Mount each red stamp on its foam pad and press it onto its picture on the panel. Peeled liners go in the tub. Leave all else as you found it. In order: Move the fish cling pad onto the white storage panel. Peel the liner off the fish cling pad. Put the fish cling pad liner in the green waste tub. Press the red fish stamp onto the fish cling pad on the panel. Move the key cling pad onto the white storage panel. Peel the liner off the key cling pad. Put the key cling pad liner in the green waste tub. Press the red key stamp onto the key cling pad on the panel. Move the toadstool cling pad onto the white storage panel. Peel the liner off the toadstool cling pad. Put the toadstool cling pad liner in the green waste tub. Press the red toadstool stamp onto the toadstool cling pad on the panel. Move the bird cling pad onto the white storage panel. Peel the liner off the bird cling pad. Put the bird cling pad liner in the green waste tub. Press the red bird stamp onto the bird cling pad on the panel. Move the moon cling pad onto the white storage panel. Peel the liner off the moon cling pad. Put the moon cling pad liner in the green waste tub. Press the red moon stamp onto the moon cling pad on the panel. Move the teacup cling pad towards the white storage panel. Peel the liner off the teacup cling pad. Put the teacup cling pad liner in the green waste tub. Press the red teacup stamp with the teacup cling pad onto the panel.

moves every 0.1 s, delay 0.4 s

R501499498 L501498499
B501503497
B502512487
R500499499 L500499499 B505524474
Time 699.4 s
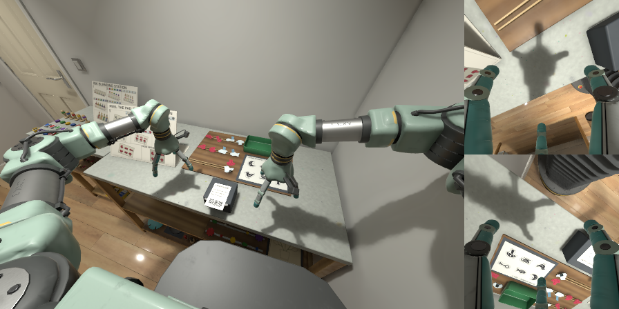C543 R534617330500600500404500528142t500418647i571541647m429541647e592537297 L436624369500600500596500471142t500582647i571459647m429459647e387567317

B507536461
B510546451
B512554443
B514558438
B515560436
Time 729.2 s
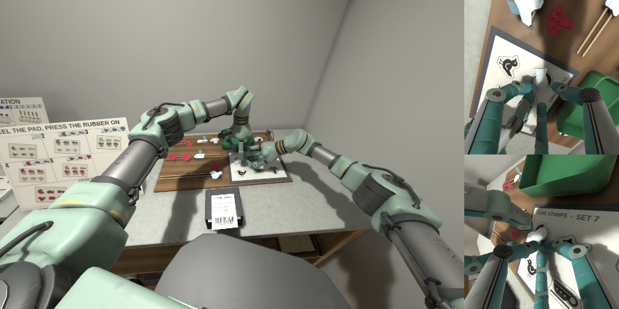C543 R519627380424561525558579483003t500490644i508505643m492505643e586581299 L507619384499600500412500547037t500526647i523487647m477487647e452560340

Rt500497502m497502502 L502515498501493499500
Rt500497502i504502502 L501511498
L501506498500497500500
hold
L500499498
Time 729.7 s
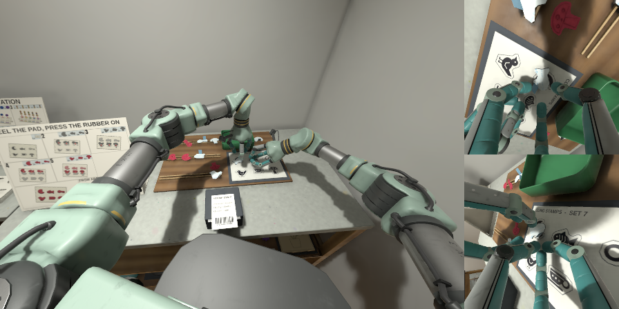C543 R522625378424561524558579483006t500488645i509505645m490505645e590580297 L508622384500600500410500543037t500526647i523487647m477487647e452562340

hold
hold
hold
L500502499500506500500i499500500
L500507500500511500500t500496499i495503498m505503498
L501511500500513501500t500498500i498501500m502501500
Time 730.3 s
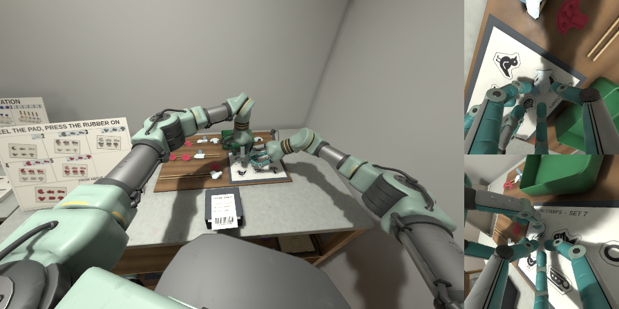C543 R522625378424561524558579483011t500486647i512507646m488507646e590580297 L508625383500600500408500539037t500526647i523487647m477487647e452564340

L500513500500511501500t500495498i494503498m505503498
L500511499500507500500t500500501i501499501m499500501
L500509499
Lt500502501m498499501
hold
L500499498
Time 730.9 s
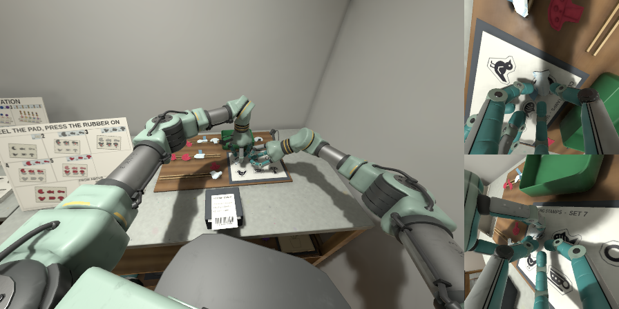C543 R522625378424561524558579483011t500486647i512507646m488507646e590580297 L509628384500600500414500550031t500524646i520488646m480488646e453565340

Lt500495500i496502500m503502500
Li496503500m509505500
Lt500495500i496503500m504502500
Lt500495500i495503500m504502500
Lt500495500i495503500m501500500
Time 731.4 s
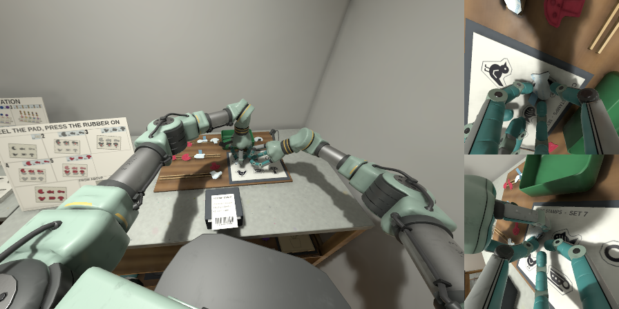C543 R522625378424561524558579483011t500486647i512507646m488507646e590580297 L509630384500600500415500553033t500524647i521488647m479488646e453567339

Lt500498499i497502499m503502499
Lt500495497i492504496m509505496
Lt500490494i486508491m516509491
Lt500487493i483510489m519511489
hold
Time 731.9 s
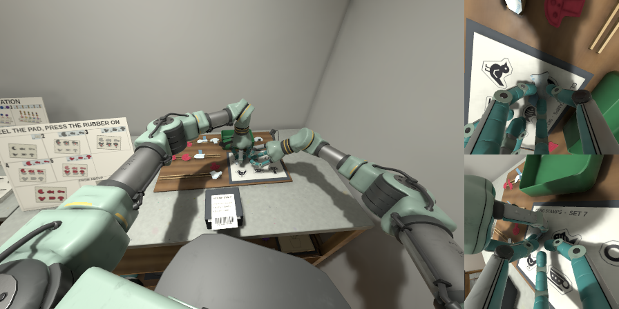C543 R522625378424561524558579483011t500486647i512507646m488507646e590580297 L509630384500600500415500553020t500517647i516491647m483490647e453567340

hold
R494498500500503500500
R488499501500506500500
R483502503500508500500
R482505503500507500500
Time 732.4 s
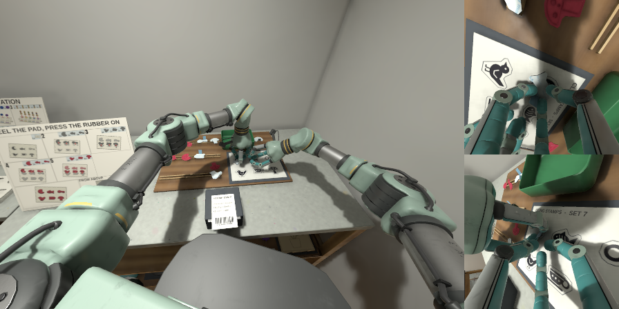C543 R522625378424561524558579483011t500486647i512507646m488507646e590580297 L509630384500600500415500553018t500517646i514492646m484492646e453567339

R485507503
R488508502
R491508502
R494506501
R497503500
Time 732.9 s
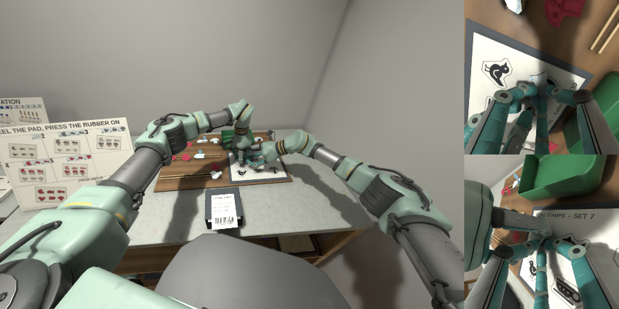C543 R517626380426561530557579479011t500486647i512507646m488507646e589581298 L509630384500600500415500553017t500516645i514492646m485492646e453567339

hold
hold
Rt500505500i498498501m503498501
Ri497497500m504498500
Rt500504500i497497500m505498500
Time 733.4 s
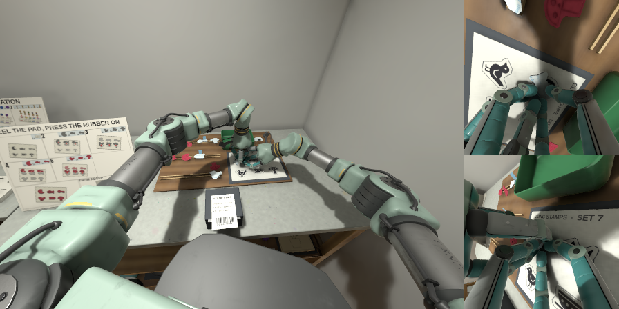C543 R515630381427561531557579478011t500486647i511507646m488507646e586583299 L509630384500600500415500553017t500516645i514492646m485492646e453567339

Rt500500499i496496499m506497499
Rt500499499i496497500m505497500
R500496499i496497500m500499500
R500493499t500507497i495497497m506497496
R500491499t500516493i486491489m516491489
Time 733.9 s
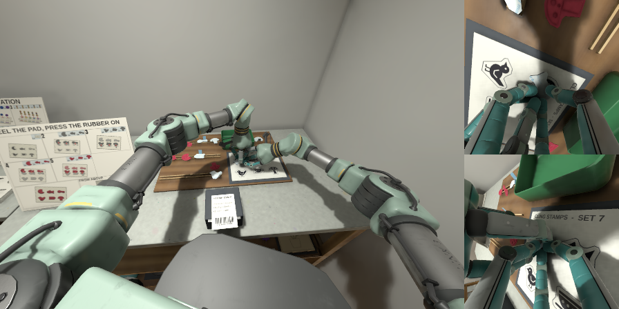C543 R514629381427561531557579478005t500489648i508506647m492505647e586583299 L509630384500600500415500553017t500516645i514492646m485492646e453567339

R499490498t500519490i481488484m522487483
R499492498t500518489i479486482m523486481
R499494498t500514492i481488485m522488484
R500497499t500514491i480487484m522488483
R500499499i479487483m523488482
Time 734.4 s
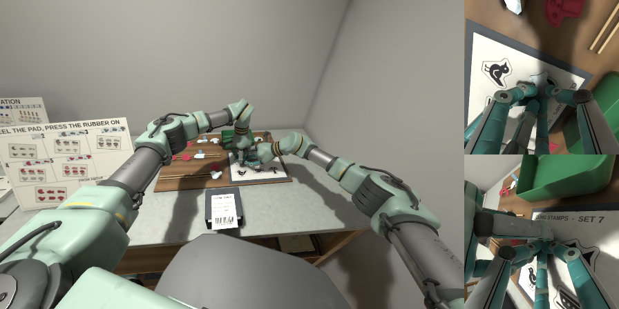C543 R514628381427561531557579478000t500492646i505505646m494504647e586582299 L508630384500600500415500553017t500516646i513492645m485493646e453567339

R500501499t500515490i478486482m524487481
R500502499t500516489i478486481m525487480
Rt500517489i477486480m526486479 L500501497
Rt500501502i499498501m499501501
Lt500495498i492504495
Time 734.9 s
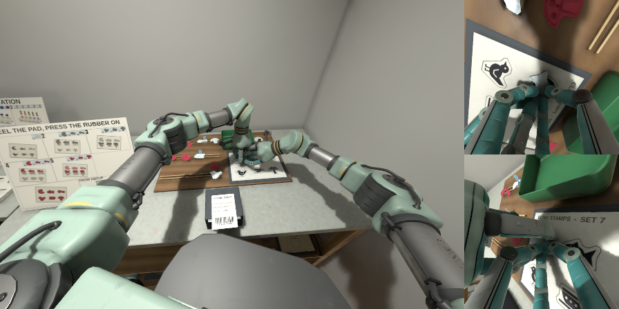C543 R514627381427561530557579478000t500494645i505504645m494503646e586581299 L509630384500600501415500553013t500515645i512493645m486495645e453567340

Rt500502499i495496497m507497496 Li494503497m510504495
R500498498t500505497i491494495m512494495
Rm512494494 Lt500495499
Rt500502499i496497497m506497497 Lt500495498i493504496m510505494
Rt500497500i503501499m499502499
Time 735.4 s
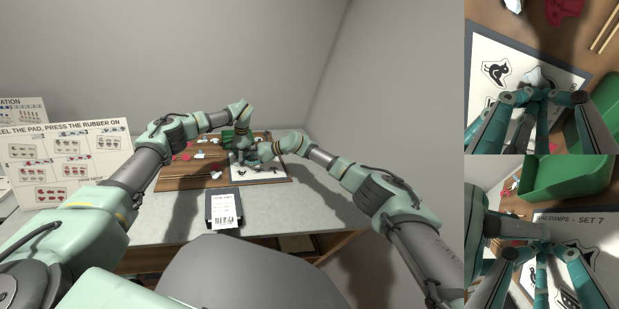C543 R515628381427561531557580478000t500493647i506505647m492504648e586582299 L509630384500600500415500553000t500508642i505497640m493497642e453567339

Rt500494500i506503499m495504499 Lt500496499i494503497m509504495
Rt500494500i506503500 Lt500497499i496503498m507503496
Lt500498500i497502499m506503497
Lt500499500i498502499m505502497
Lt500500501i499501500m504501499
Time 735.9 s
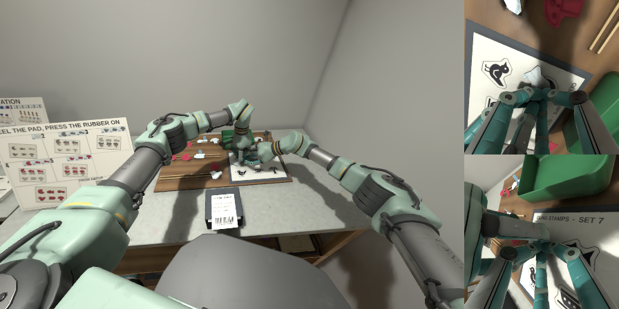C543 R515628381427561531557579478001t500491646i507504646m492504647e586582299 L509630384500600500415500553000t500508642i505497641m493497643e453567339

Lt500501501i500500501m502501499
Lt500502502i501500501m501500500
R502497497 Lt500503502i502499502m499499501
R507494494 Lt500504502i503499501m498498501
R514491490 L500500499i503498502m498498502
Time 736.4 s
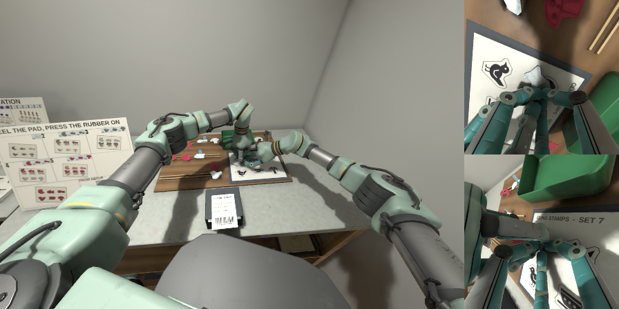C543 R515627381427561531557579478011t500486646i512507646m488507646e586582299 L509630384500600500415500553000t500508643i506497642m493497643e453567340

R520491487 L500497499t500504503i503498502m497497502
R521492486 L500494499t500505503
R515495489 L500492499t500507503i504497501m494495502
L500491499t500509502i506497501m493495502
L500492499t500513501i512493501m487492502
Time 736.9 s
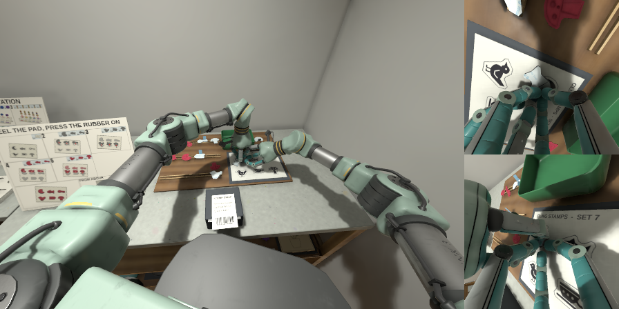C543 R517626380427561531557579478011t500486646i512507646m488507646e589581298 L509630384500600500415500553002t500508643i509495644m493497644e453567340

L499492498t500511500m488493501
L500491498m489493500
L500489498t500503500m493495500
L500487499
L500487499
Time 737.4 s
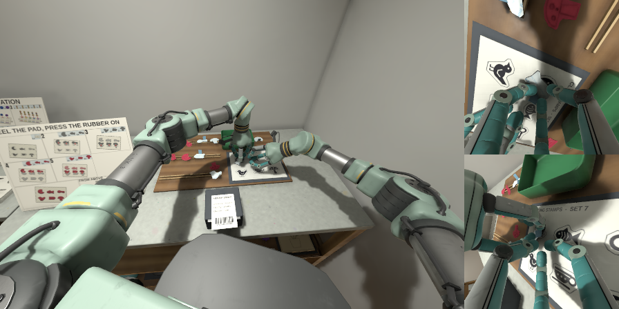C543 R522625377427561531557579478011t500486646i512507646m488507646e595580295 L508627384500600500415500553025t500521647i517490646m483490646e453565340

Lm499500500
Lm500501500
Lm501501500
Lm502502500
Lm503502500
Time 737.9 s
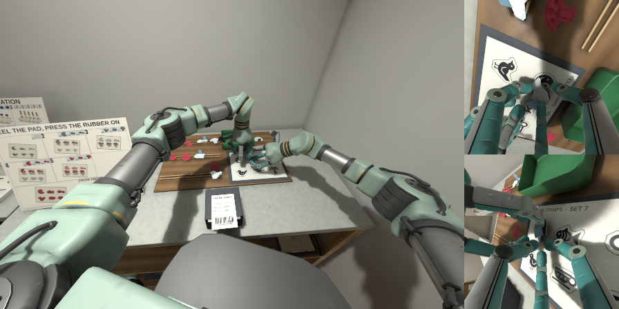C543 R522625377427561531557579478011t500486646i512507646m488507646e595580295 L509623384500600500415500553039t500526647i522487647m474484647e453563340

Lm503502500
hold
Lm502501500
hold
hold
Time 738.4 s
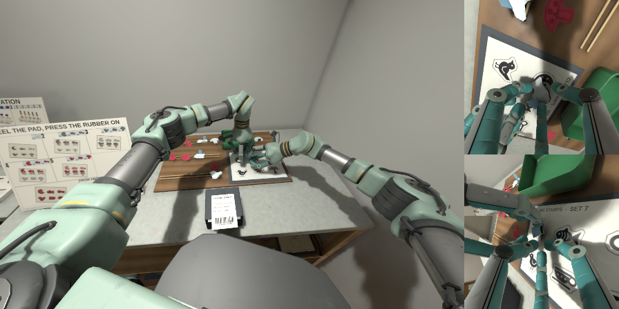C543 R522625377427561531557579478011t500486646i512507646m488507646e595580295 L509623384500600500415500553037t500526647i522487647m476486647e453562340

hold
hold
hold
hold
hold
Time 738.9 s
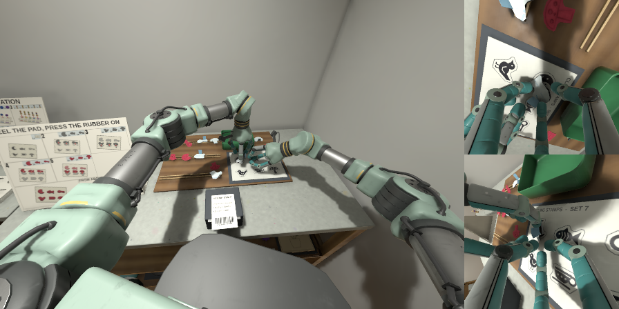C543 R522625377427561531557579478011t500486646i512507646m488507646e595580295 L509623384500600500415500553036t500526647i522487647m478487647e453562340

hold
Lm500499500
hold
hold
hold
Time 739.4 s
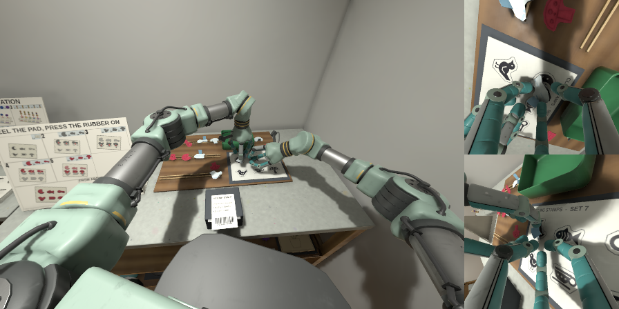C543 R522625377427561531557579478011t500486646i512507646m488507646e595580295 L509623384500600500415500553036t500526647i522487647m478488647e453562340

hold
Lm499500500
hold
hold
hold
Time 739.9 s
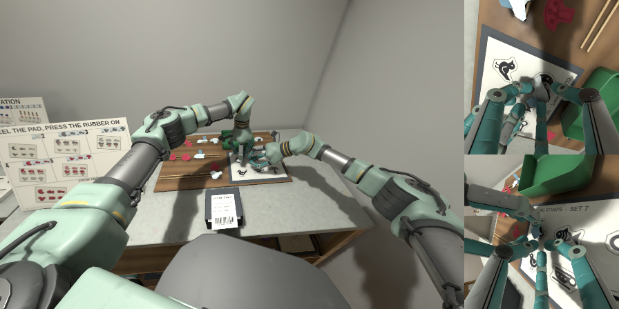C543 R522625377427561531557579478011t500486646i512507646m488507646e595580295 L509623384500600500415500553036t500526647i522487647m478487647e453562340

hold
hold
hold
hold
hold
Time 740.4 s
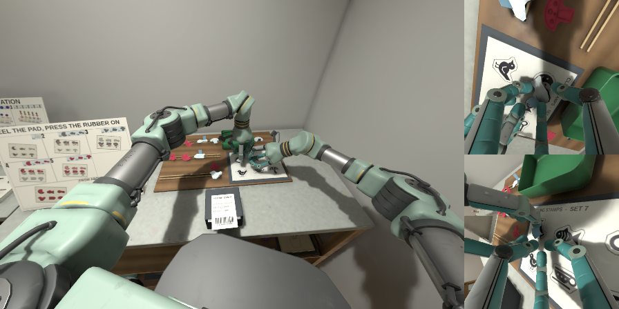C543 R522625377427561531557579478011t500486646i512507646m488507646e595580295 L509623384500600500415500553036t500526647i522487647m477487647e453562340

Lm500501500
hold
hold
hold
hold
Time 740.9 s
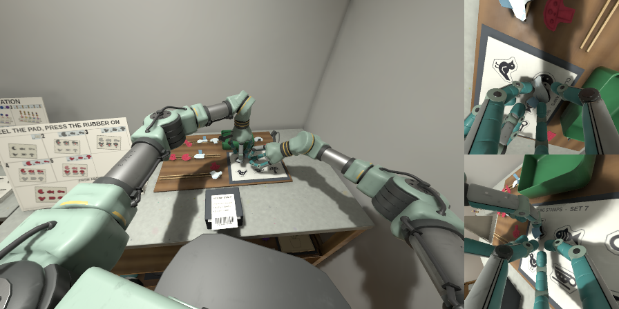C543 R522625377427561531557579478011t500486646i512507646m488507646e595580295 L509623384500600500415500553036t500526647i522487647m477487647e453562340

hold
Lm501500500
hold
Lm501499500
hold
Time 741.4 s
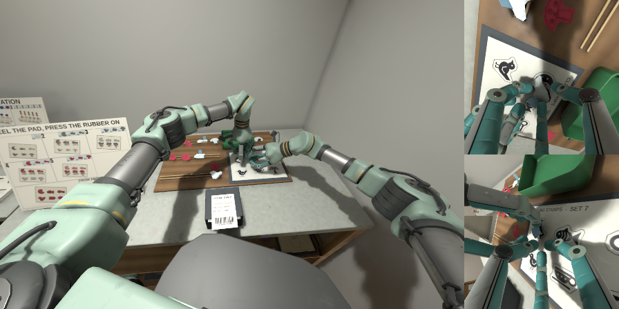C543 R522625377427561531557579478011t500486646i512507646m488507646e595580295 L509623384500600500415500553036t500526647i522487647m477487647e453562340

hold
hold
Lm499500500
L499499498500501500500
L497503499500509500500
